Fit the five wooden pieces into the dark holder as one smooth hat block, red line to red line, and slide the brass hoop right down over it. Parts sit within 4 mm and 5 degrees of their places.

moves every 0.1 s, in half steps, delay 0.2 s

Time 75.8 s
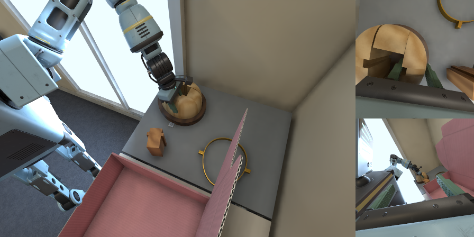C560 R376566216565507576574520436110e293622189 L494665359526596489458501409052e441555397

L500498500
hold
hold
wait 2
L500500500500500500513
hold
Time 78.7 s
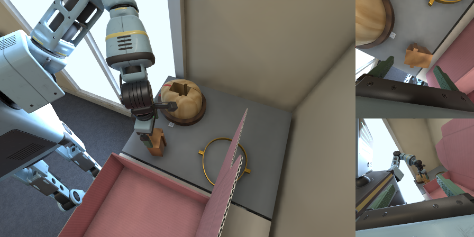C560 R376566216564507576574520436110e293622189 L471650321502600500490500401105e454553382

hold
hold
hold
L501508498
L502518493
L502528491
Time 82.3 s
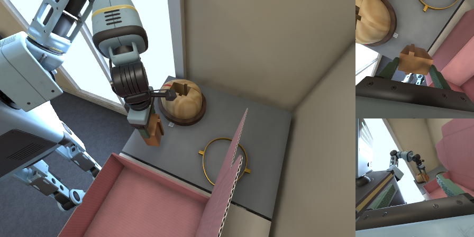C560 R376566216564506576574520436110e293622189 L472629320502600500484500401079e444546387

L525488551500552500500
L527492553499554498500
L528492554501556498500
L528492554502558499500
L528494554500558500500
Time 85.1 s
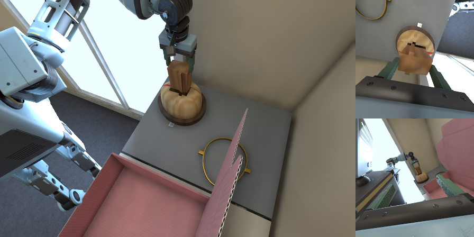C560 R376566216565507576574520436110e293622189 L496623373501600499409501542079e429562409

L496508499
L498508499e501510502
L499510498
L500510500
L501508502
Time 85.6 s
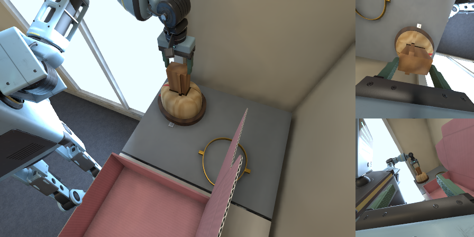C560 R376566216564507576574521436110e293622189 L494625372501600498409501541079e428563409

L500506500
L499504498
hold
hold
L498506501
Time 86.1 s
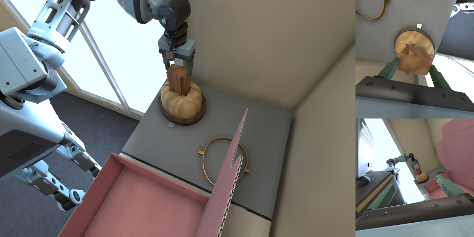C560 R376566216565507576574520436110e293622189 L495627372501600498409501541079e428563409

L498516501
L500526500
L500532500
L500534500
L499534498
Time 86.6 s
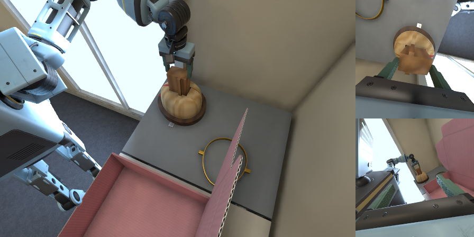C560 R376566216565507576574520436110e293622189 L494632372501600499409501541079e429564409

L499536498
L498536499
L500536500498500501500
L500534500
L500530500
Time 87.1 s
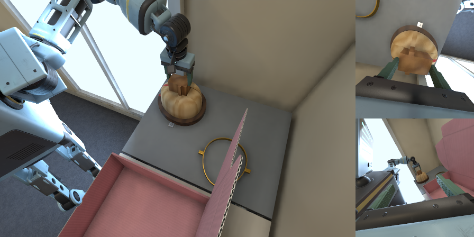C560 R376566216565507576574520436110e293622189 L494642372501600499409501541079e431566409

L498526499e508512500
L499520498
L499516498
L500512500
L500508500
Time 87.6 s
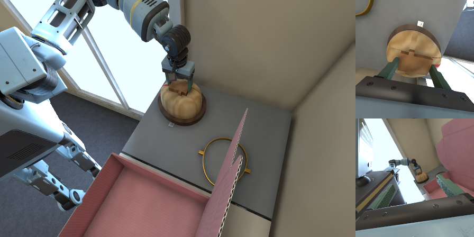C560 R376566216565507576574520436110e293622189 L495650372501600498409501541079e433568409

hold
hold
hold
L498500501500500500512
hold
hold
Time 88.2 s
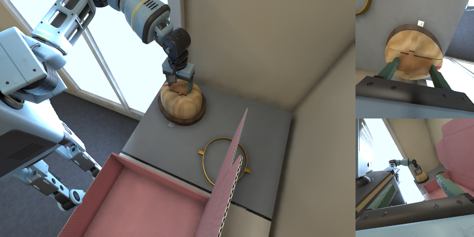C560 R376566216565507576574520436110e293622189 L495652372501600498409501541079e433569408

hold
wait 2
L500494500
L501486498
L507478494498494501500
L511472487494486502484
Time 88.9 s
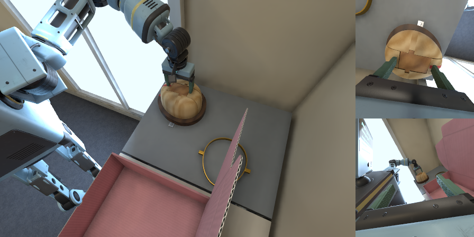C560 R376566216565507576574520436110e293622189 L495650372501600498409501541091e433568408

L522472475488476501500
L533480462484464501473
L542490451479454500500
L547496447475450501482e526524490
L549500445475448501500e526526490
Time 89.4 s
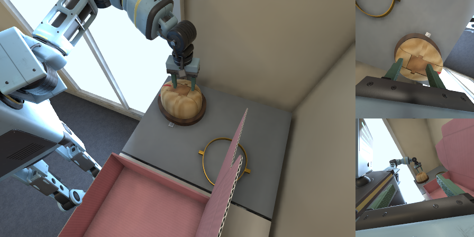C560 R376566216565507576574520436110e293622189 L502644364503599486401505514058e437570407

L551500444475446501485
L553500443474448497500
L553500445477448492500
L554500447478446490500
L554498447480446487500
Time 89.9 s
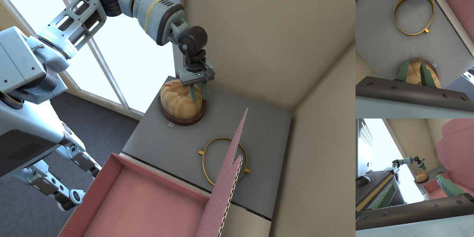C560 R376566216565507576574520436110e293622189 L517644349517593467407504464030e443575404

L554500449479448485500
L555500451481448483500e520502484
L552500456482450482500e524506481
L549502461483452484500e524514481
L542516465486458487500e529526477
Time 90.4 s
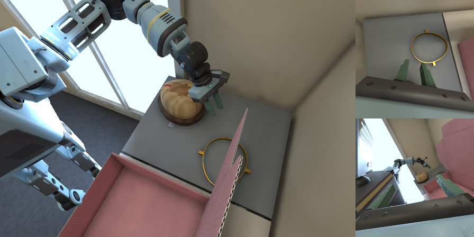C560 R376566216565507576574520436110e293622189 L532644336547582466436505423030e449575399

L534532472488466489500
L522552483491478492500
L509572493495490497500
L504574499498496499500
L500568500
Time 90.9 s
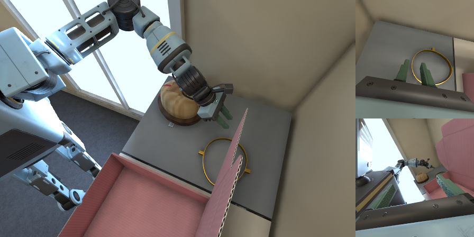C560 R376566216565507576574520436110e293622189 L540655330561574473458502409030e457583393

L498550501
L500530500
L500514500
L500506500
hold
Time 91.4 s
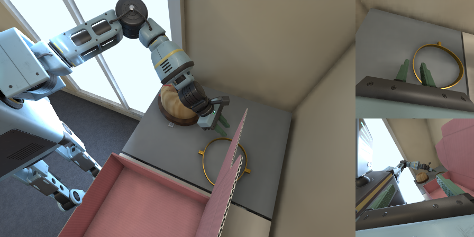C560 R376566216565507576574520436110e293622189 L540667330562574473458502409030e460587390

hold
hold
L504512499
L510524497500498500500
L519540493
L524552489498498501500
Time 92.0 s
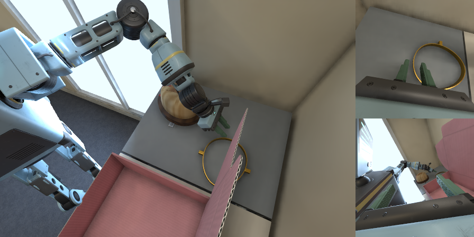C560 R376566216565506576574520436110e293622189 L541670330562574474459502409030e461588388

L522552490
L517542493
L511528495
L506514498
L502506499
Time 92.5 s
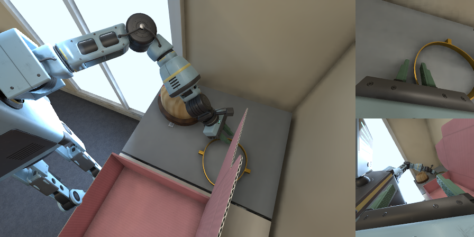C560 R376566216565507576574520436110e293622189 L546681327562574473459501409030e465596381

hold
hold
L500500500500500500486
hold
hold
hold
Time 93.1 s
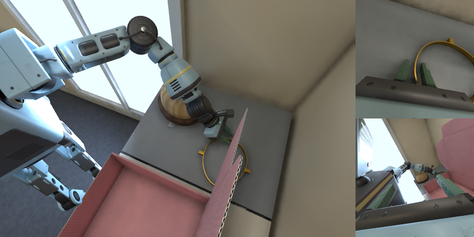C560 R376566216565507576574520436110e293622189 L546682327562574473459501409022e465597381

hold
hold
L500500500500500500484
hold
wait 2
L498500501498498501500
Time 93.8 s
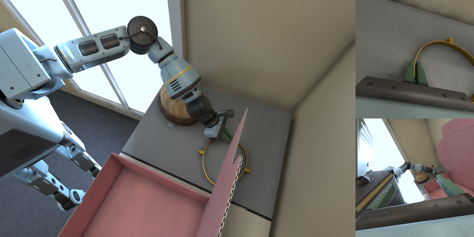C560 R376566216565506576574520436110e293622189 L546682327562574474459502409004e465597381

L493498504498492501500
L484498509500484500500
L475498515500474500500
L466498518498466501500
L458496520498460499500
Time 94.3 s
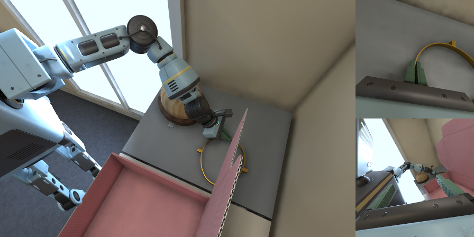C560 R376566216564507576574520436110e293622189 L544682329564574480468502405004e465595382

L453496524498456499500
L449496525498454501500
L447496525498454501500
L445498526498456501500
L443498527498456501500
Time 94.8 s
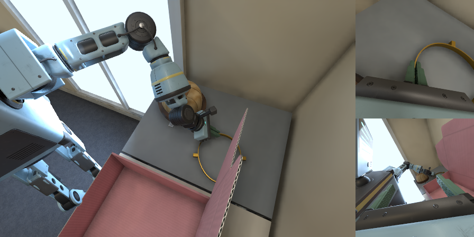C560 R376566216564507576574520436110e293622189 L531682335568573506508501400004e464595383

L443498527498454501500
L444498524498458501500
L452498520498464501500
L463498515498472501500
L476500509498480501500
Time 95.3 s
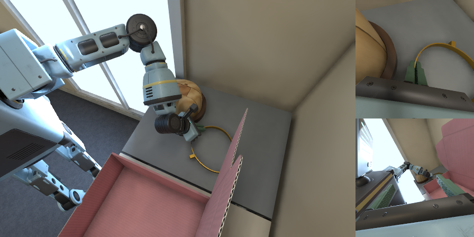C560 R376566216564507576574520436110e293622189 L516682342560573532548500412004e465596381

L487500504500490500500
hold
L500498500498500499500
hold
hold
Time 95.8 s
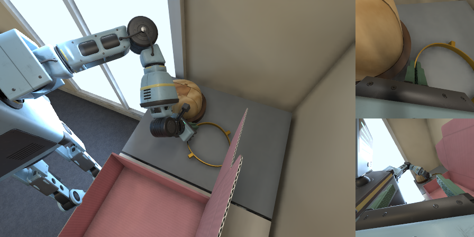C560 R376566216565507576574520436110e293622189 L511682343555574540559500419004e465596381

L500500500499500498520
hold
hold
hold
hold
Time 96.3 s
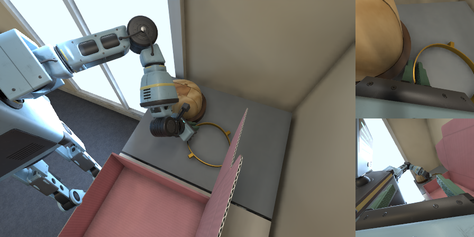C560 R376566216565507576574520436110e293622189 L512682343556574539558499419023e465596381

hold
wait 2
L497494505
L497486505
L497464505
L498442507
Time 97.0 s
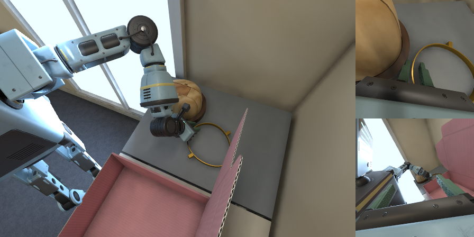C560 R376566216565507576574521436110e293622189 L512681343556574538558498419023e465596381

L498420507
L499406502e480474533
L502400499e476478534
L504400499502502501500e479478529
L506416498502512501500
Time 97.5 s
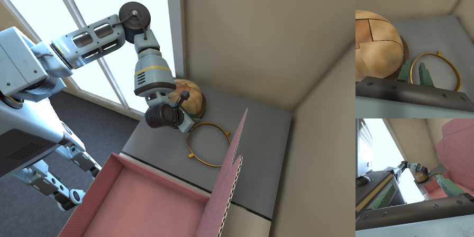C560 R376566216564506576574521436110e293622189 L511659343555574538559499419024e460589389

L512436497501522504505
L516460491500534508500
L520480488501546510504
L521494488499552511500
L521500486499556513503
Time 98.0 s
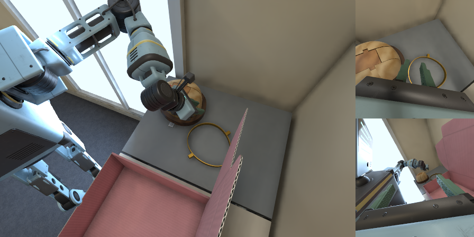C560 R376566216564506576574521436110e293622189 L514644342559577524536502407033e454583396

L521502486499558513500
L521504486499558513504
L519504486500556515500
L517502487500556515500
L517502487501558512500e498504501
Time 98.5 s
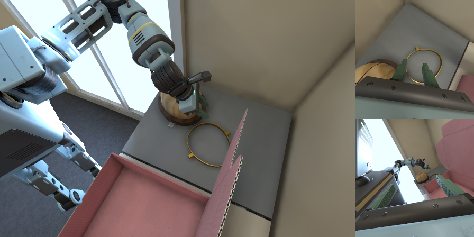C560 R376566216565506576574520436110e293622189 L520644338553585493483502401040e448578401

L518500489505558509500e505512496
L516502489507558510500
L516498491509558508503
L514502492510560507500
L517502493512558507500
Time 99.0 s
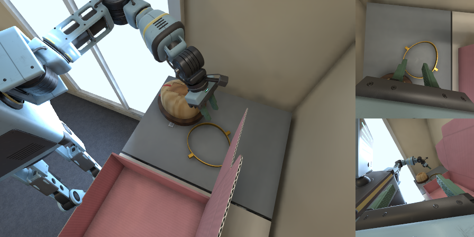C560 R376566216565507576574520436110e293622189 L525644335534590473435502424043e450580399

L517502493512558507500
L517502493510558506500
L515502496510558506500
L516500498512558505500
L518500497513558502500
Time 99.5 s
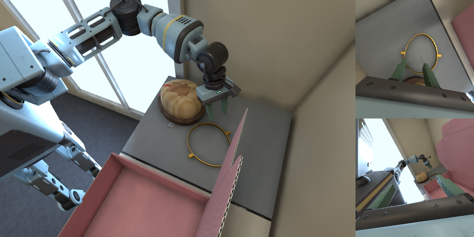C560 R376566216565507576574520436110e293622189 L530645334512595470405502470043e459586390

L520500496513556501500
L520500498512556497500
L523500500511558495500
L523500500510558493500
L522500498510556493500
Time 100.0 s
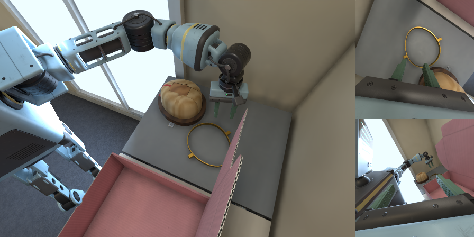C560 R376566216565507576574520436110e293622189 L535645333497598479403503525043e468593377

L522500498512556492500
L522500498512556492500
L522504498510554493500
L522508498509552493500
L518524499509542493500e509502473
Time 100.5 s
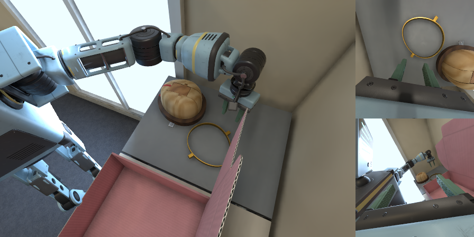C560 R376566216565507576574520436110e293622189 L541645333495600491429503571043e473596365

L512542499507532496500e505504482
L506562498504518499500
L502576499500508500500
L500574500
L498566501
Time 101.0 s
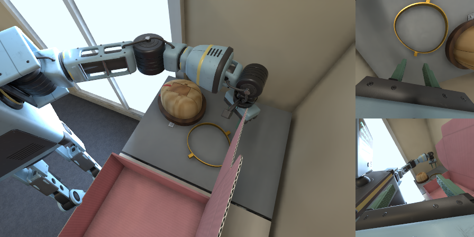C560 R376566216565507576574520436110e293622189 L544658332497600498450500587043e474599360

L500546500
L500526500
L500512500
hold
hold
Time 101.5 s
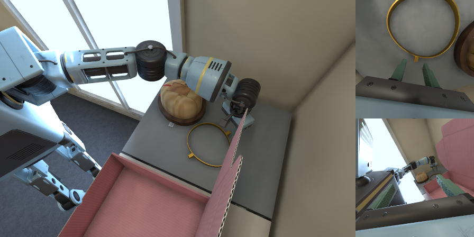C560 R376566216565507576574520436110e293622189 L544669333497600498450501587043e474603358

L499500498
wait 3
L501510504500498500500
L502522508
L503538512501496502500
L503550512
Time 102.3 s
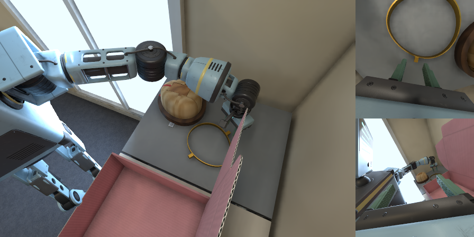C560 R376566216565506576574520436110e293622189 L544670333497600498449501586043e474604358

L502550508500498500500
L501542504
L498530499
L495520497
L495512497
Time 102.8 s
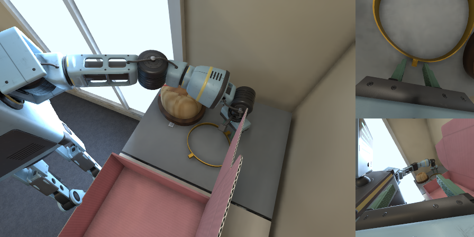C560 R376566216565507576574520436110e293622189 L545682335497600498448500585043e474610353

L495506497
hold
hold
hold
L499504498498500501482
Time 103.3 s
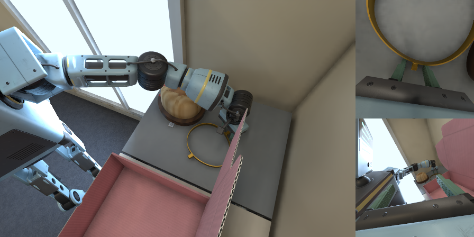C560 R376566216565507576574520436110e293622189 L544684335497600498448500585043e474610354

hold
hold
hold
L501504496
hold
hold
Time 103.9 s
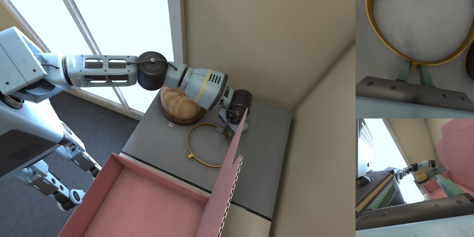C560 R375566216565506576574520436110e293622189 L544684335497600498448500585026e474610354

L501504496500500500475
hold
L499504498
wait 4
L498498501
L498492501
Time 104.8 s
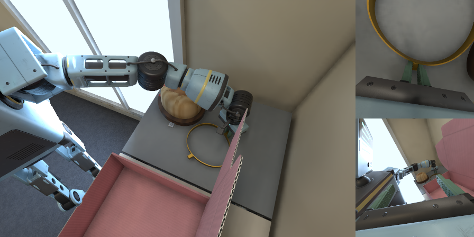C560 R376566216565506576574520436110e293622189 L544684334497600498448500585014e474610354

L501476502
L500460500
L500444500
L500430500
L498422501
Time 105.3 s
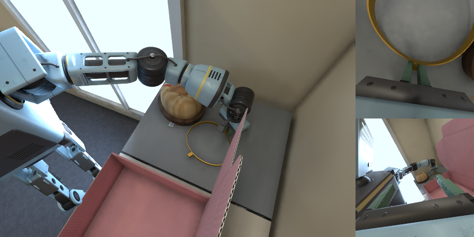C560 R376566216564507576574520436110e293622189 L544676334498600498448501585014e474606357

L498418501
L497422505500496500500
L493432510500490500500
L485446521499482502500
L481460528499476502500
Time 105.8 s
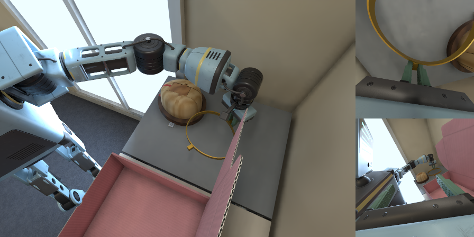C560 R376566216564506576574520436110e293622189 L543656335498600498445501583014e473598364

L473474537499468502500
L464486541499460502500
L459492545498456501500
L457496546500456500500
L454496542499454502500
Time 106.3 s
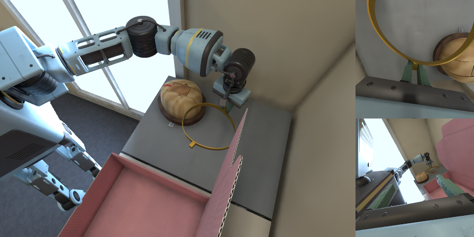C560 R376566216564506576574520436110e293622189 L535650345499600496420501560014e466592380

L453496538499454502500
L452494535499454502500
L451496533499454502500e457476547
L450494529498454501500e457480546
L451494524498454501500
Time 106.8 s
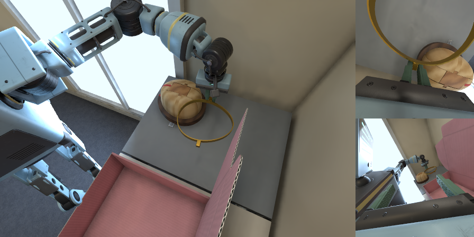C560 R376566216564506576574520436110e293622189 L521649356500600496402501520014e455583394

L450496522498456501500
L450496521498456501500
L449496517498454501500
L449494512498454501500
L452494507498454501500
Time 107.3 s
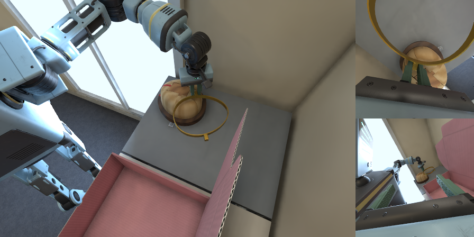C560 R376566216564506576574520436110e293622189 L507648361503600496403502476014e444576404

L454496505498454501500e464484521
L455496502498454501500e466486518
L456494500498454499500e469484515
L458494497498456499500e472484512
L461496494498456501500e476484509
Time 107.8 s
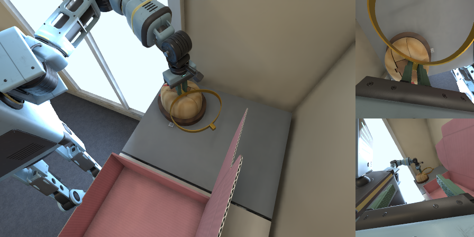C560 R376566216564507576574520436110e293622189 L495648362505600497423501436014e435571409

L465498493498454501500e481486505
L466494491499454498500e483486505
L470494490499454498500e487488504
L471496487498454499500e490490501
L475496486498454499500e493490498
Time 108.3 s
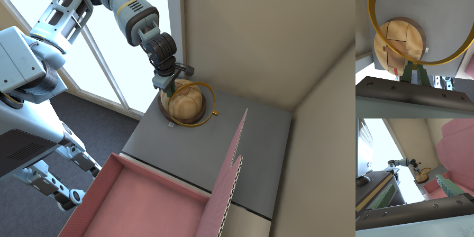C560 R376566216564507576574520436110e293622189 L485647360506600498458501409014e430567410

L479496485499456498500e497492497
L483496484499456498500e501494496
L485494483499454498500e503496497
L487494483499454498500
L491496484498454499500
